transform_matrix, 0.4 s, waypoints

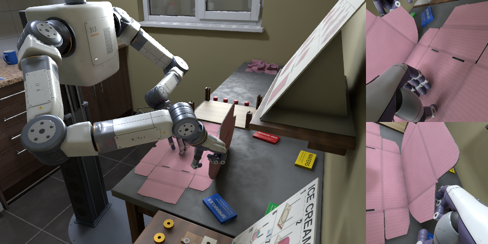R 580 -214 97, -6 1 -100, 68 74 -3, 28, tips 16 17 106, 16 77 107, 5 43 74, -10 40 66, -21 39 60. L 420 -43 18, 4 8 -100, -87 49 0, 30, tips 15 -26 125, 21 -73 125, 4 -68 126, -12 -68 122, -27 -70 110. Base. Camera 713 -860 602, -27 84 -47, 95 30 -2
right matrix: -0.734 0.677 -0.058 0.580 0.678 0.735 0.009 -0.214 0.048 -0.033 -0.998 0.097; gripper: 0.028; thumb: 0.016 0.017 0.106; index: 0.016 0.077 0.107; middle: 0.005 0.043 0.074; ring: -0.010 0.040 0.066; little: -0.021 0.039 0.060
left matrix: -0.488 -0.872 0.043 0.420 -0.868 0.490 0.079 -0.043 -0.090 0.001 -0.996 0.018; gripper: 0.030; thumb: 0.015 -0.026 0.125; index: 0.021 -0.073 0.125; middle: 0.004 -0.068 0.126; ring: -0.012 -0.068 0.122; little: -0.027 -0.070 0.110
base: 0.000 0.000 0.000

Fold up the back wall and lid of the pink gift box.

right matrix: -0.915 0.394 -0.091 0.592 0.394 0.919 0.012 -0.212 0.088 -0.025 -0.996 0.057; gripper: 0.027; thumb: 0.016 0.018 0.106; index: 0.015 0.076 0.107; middle: 0.006 0.043 0.075
left matrix: -0.492 -0.871 -0.003 0.415 -0.864 0.487 0.123 -0.035 -0.105 0.063 -0.992 -0.005; gripper: 0.025; thumb: 0.015 -0.027 0.124; index: 0.022 -0.065 0.126; middle: 0.004 -0.068 0.125
